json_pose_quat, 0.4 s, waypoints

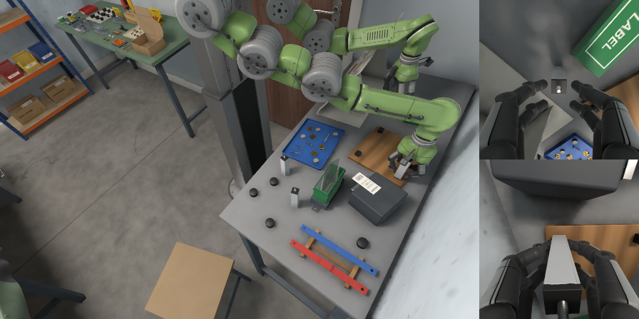R 592 40 47, -2 1 -100, -99 10 2, 14, tips 18 -14 145, 18 16 145, -18 4 141, -18 -4 141. L 438 315 95, 0 0 -100, 74 -67 0, 36, tips 18 26 146, 18 -26 146, -18 -26 146, -18 26 146. Base. Camera 601 -597 817, -51 36 -78, 74 65 -18
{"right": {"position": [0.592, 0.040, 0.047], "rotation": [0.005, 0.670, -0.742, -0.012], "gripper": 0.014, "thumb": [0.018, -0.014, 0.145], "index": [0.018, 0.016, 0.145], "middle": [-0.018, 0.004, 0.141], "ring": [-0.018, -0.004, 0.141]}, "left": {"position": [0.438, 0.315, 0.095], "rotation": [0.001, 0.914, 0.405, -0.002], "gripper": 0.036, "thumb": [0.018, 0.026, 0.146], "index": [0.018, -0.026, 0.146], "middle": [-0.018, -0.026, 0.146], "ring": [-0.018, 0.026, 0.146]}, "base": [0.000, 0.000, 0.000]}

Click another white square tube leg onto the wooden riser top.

{"right": {"position": [0.593, 0.040, 0.043], "gripper": 0.000, "thumb": [0.018, 0.024, 0.119], "index": [0.018, -0.038, 0.096], "middle": [-0.018, -0.036, 0.104], "ring": [-0.018, 0.037, 0.104]}, "left": {"position": [0.438, 0.316, 0.089], "rotation": [0.002, 0.914, 0.405, -0.001]}}
